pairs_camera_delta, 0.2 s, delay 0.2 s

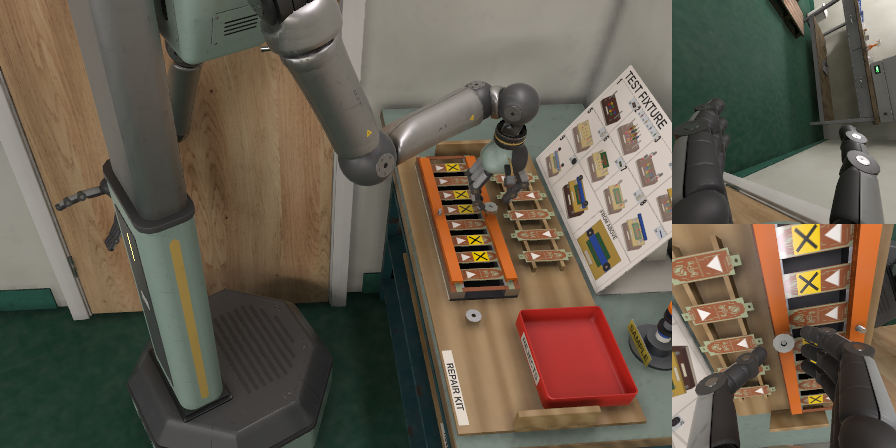R 329 -58 1428, -4 70 71, -100 -2 -3, 39, tips 0 -29 145, 23 27 146, 0 27 147, -23 27 147. L -598 1 1643, -66 75 -10, -61 -60 -52, 126, tips 0 76 145, 23 -74 147, 0 -74 147, -23 -74 147. Base. Camera 1845, 3 -70 -71

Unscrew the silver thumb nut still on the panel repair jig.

R: position x=+0 y=+15 z=+15 rotation rx=-0.9 ry=+12.8 rz=+12.6 grip=+1 thumb thumb_x=+0 thumb_y=+0 thumb_z=+0 index index_x=+0 index_y=+0 index_z=+0 middle middle_x=+0 middle_y=+0 middle_z=+0 ring ring_x=+0 ring_y=+0 ring_z=-1 | L: position x=+0 y=+0 z=+0 | base forward=+0 left=+0 turn_left=+0.0
